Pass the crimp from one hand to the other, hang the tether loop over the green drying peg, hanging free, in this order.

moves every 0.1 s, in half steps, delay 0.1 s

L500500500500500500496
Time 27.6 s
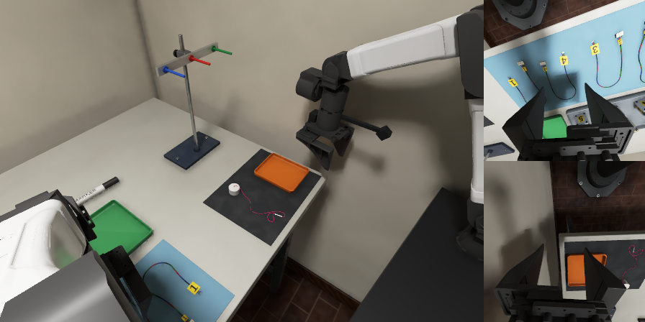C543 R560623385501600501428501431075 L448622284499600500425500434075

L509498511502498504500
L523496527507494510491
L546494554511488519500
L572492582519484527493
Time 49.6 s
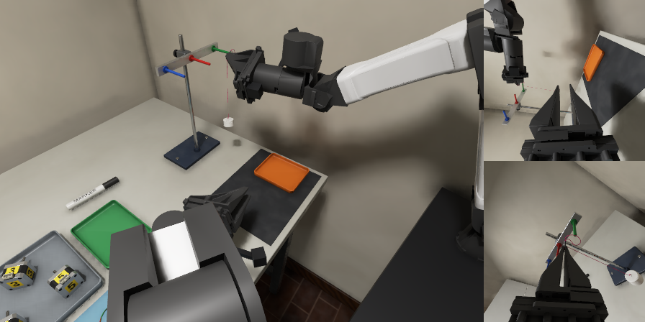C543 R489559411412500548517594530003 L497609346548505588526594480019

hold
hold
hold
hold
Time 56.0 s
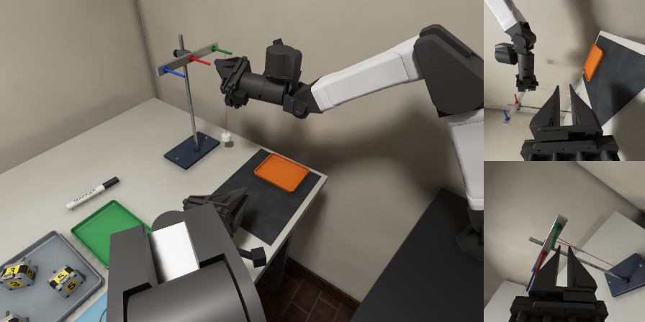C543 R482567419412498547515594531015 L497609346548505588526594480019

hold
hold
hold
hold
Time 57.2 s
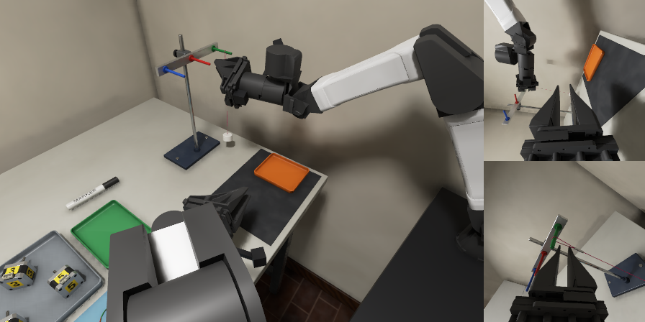C543 R482567419412498547515594531015 L497609346548505588526594480019

hold
hold
hold
hold
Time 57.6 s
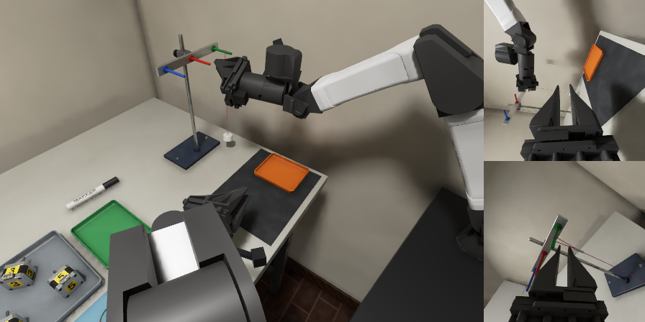C543 R482567419412498547515594531015 L497609346548505588526594480019

hold
hold
hold
hold
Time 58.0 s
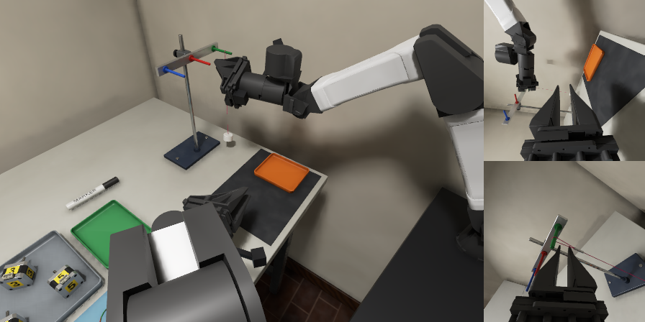C543 R482567419412498547515594531015 L497609346548505588526594480019

hold
hold
hold
hold
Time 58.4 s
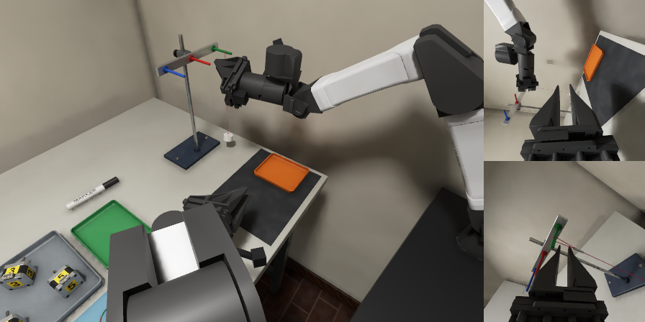C543 R482567419412498547515594531015 L497609346548505588526594480019

hold
hold
hold
hold
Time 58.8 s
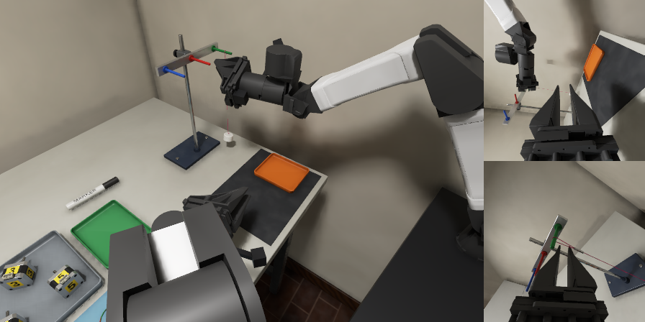C543 R482567419412498547515594531015 L497609346548505588526594480019

hold
R510496493503500501500
R524478476504502505500
R542474457
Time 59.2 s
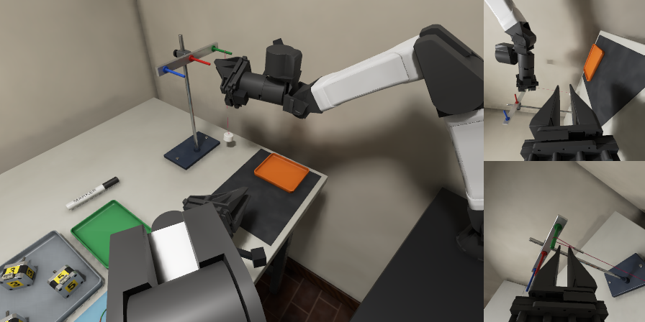C543 R482567419412498547515594531015 L497609346548505588526594480019

R562474439505502506506
R584456425
R596440411510502513507
R592438408
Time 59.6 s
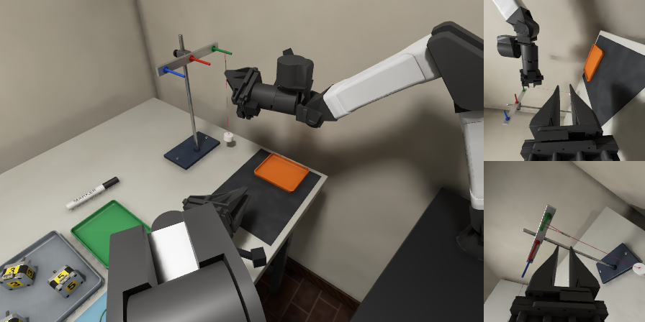C543 R491572411412503548519594529023 L497609346548505588526594480019

R584444418
R566454437
R552466455
R537476470
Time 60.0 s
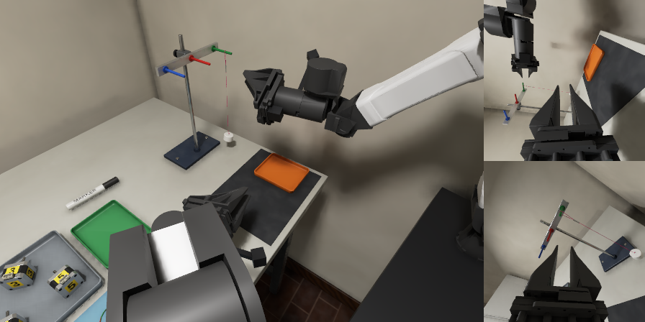C543 R501567401412499547515594531023 L497609346548505588526594480019

hold
hold
hold
hold
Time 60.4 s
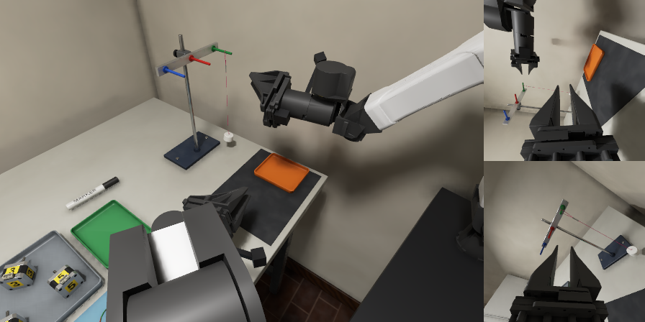C543 R503568400412499548515594531023 L497609346548505588526594480019

hold
hold
hold
hold
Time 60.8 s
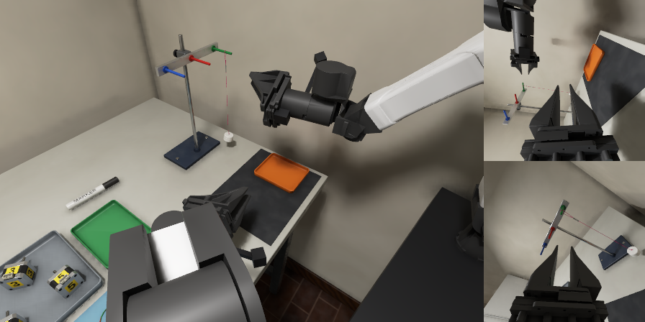C543 R503568400412498548515594531023 L497609346548505588526594480019

hold
hold
hold
hold
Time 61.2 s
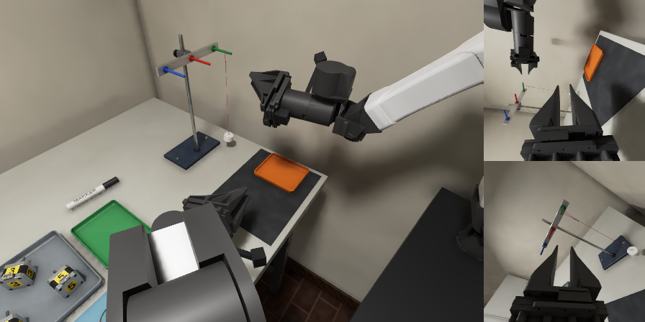C543 R503568400412498548515594531023 L497609346548505588526594480019

hold
hold
hold
hold
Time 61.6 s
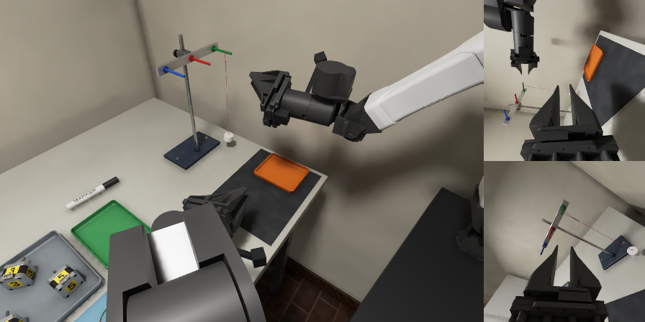C543 R503568400412498548515594531023 L497609346548505588526594480019

hold
hold
hold
hold
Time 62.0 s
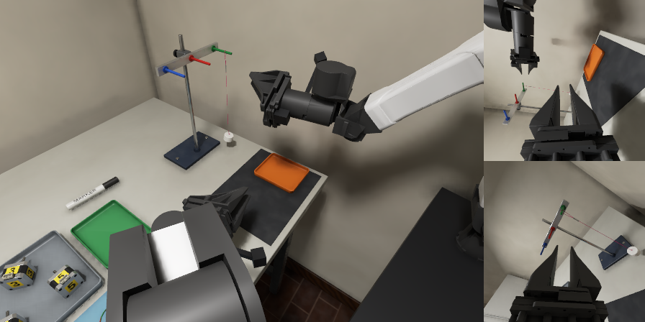C543 R503568400412498548515594531023 L497609346548505588526594480019

hold
hold
hold
hold
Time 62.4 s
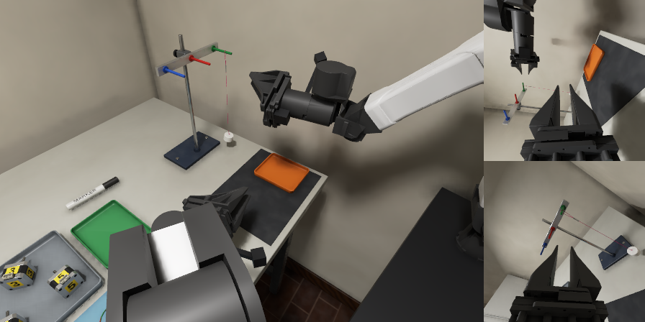C543 R503568400412498548515594531023 L497609346548505588526594480019

done
